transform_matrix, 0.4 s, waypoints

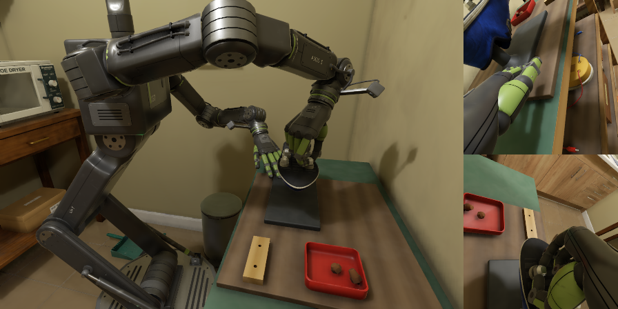R 510 -231 153, 0 0 -100, -69 -72 0, 5, tips 18 32 106, 18 60 108, 6 44 65, -10 42 57, -22 41 52. L 431 38 -4, 5 -15 -99, -30 94 -16, 28, tips 56 -104 74, 27 -140 101, 4 -153 102, -18 -145 97, -40 -123 85. Base. Camera 364 -771 400, -5 92 -38, 100 5 -2
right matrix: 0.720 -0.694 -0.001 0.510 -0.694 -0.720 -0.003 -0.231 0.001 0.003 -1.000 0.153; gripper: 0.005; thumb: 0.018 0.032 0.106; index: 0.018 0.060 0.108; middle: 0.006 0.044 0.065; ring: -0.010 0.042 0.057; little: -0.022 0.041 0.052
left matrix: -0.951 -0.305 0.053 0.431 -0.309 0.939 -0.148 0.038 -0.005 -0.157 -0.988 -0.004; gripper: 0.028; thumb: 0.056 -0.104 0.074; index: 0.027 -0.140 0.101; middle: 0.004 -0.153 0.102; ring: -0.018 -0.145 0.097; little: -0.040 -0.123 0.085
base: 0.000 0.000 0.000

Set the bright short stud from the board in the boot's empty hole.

right matrix: 0.906 -0.424 -0.002 0.510 -0.424 -0.906 -0.004 -0.231 0.000 0.004 -1.000 0.156; gripper: 0.011; thumb: 0.018 0.027 0.107; index: 0.018 0.064 0.108; middle: 0.006 0.045 0.065; ring: -0.010 0.043 0.057; little: -0.021 0.041 0.053
left matrix: -0.952 -0.307 0.015 0.428 -0.307 0.948 -0.082 0.042 0.011 -0.083 -0.997 -0.016; gripper: 0.013; index: 0.027 -0.143 0.097; middle: 0.004 -0.129 0.122
